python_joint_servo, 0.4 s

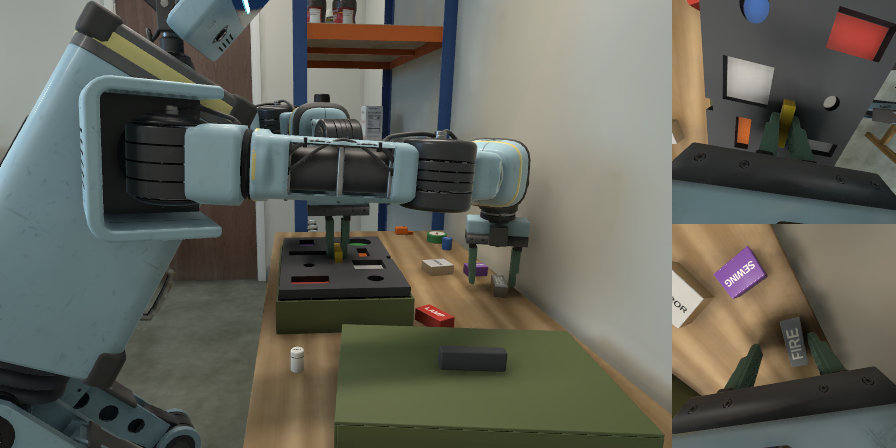R joints 117 25 -92 57 89 -85 -17, 664 -234 26, 0 0 -100, 74 -67 0, 64. L joints 125 -4 -92 95 94 -87 -16, 386 -108 86, 0 0 -100, -91 42 0, 14. Torso joints 351. Base. Camera -35 -842 341, 48 84 -23, 87 -49 1
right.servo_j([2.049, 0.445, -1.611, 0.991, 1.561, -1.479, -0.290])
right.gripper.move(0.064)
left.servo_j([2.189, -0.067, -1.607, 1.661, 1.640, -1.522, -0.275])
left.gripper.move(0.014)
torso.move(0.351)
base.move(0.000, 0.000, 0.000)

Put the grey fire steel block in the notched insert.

right.servo_j([2.046, 0.444, -1.611, 0.989, 1.560, -1.477, -0.291])
right.gripper.move(0.021)
left.servo_j([2.168, -0.068, -1.624, 1.662, 1.619, -1.508, -0.273])
left.gripper.move(0.000)
